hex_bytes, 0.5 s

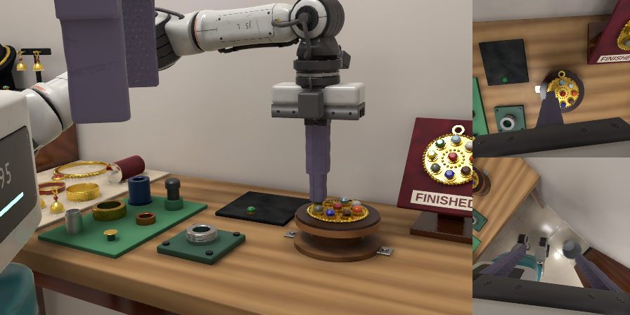R -64 28 301, 0 100 0, 5 0 -100, 128. L 117 253 773, 1 100 0, 91 -1 -42, 0. Base. Camera 331, -1 24 97, 100 3 0

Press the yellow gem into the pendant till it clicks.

8008008008008008000008037FE83D80C80C7FFFF0800800800
